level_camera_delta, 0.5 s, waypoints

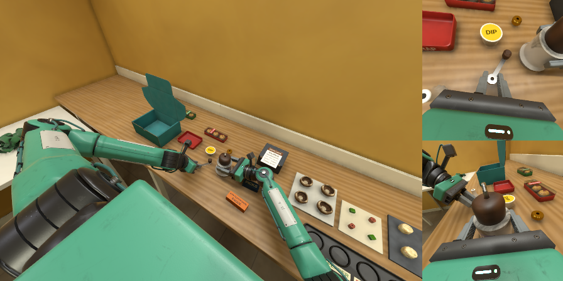R 62 631 480, -79 25 56, 57 0 82, 73. L -71 665 498, 47 76 45, 70 -1 -71, 21. Base. Head 37 44. Camera 689, 0 70 71, 100 0 0

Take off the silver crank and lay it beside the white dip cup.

R500498500500500500492 L499501500499500500521 B500500500
